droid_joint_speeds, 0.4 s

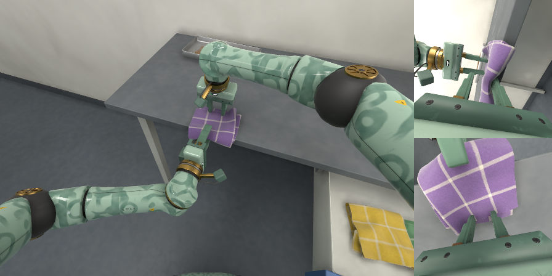R joints 92 1 -97 50 106 -91 -82, 627 -35 878, 17 -5 -98, 33 94 1, 35. L joints 49 24 -90 101 -34 -72 31, 523 -2 877, 94 -34 0, 0 0 -100, 40. Torso joints 297. Base. Head 0 52. Camera 158 0 1325, 62 0 -79, 0 -100 0

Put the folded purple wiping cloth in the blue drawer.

[0.00, 0.00, 0.00, 0.00, 0.00, 0.00, 0.00, 0.68, -0.04, -0.02, -0.01, -0.09, -0.08, 0.03, 0.07, 0.94, 0.000, 0.000, 0.000, 0.000, 0.00, 0.00]
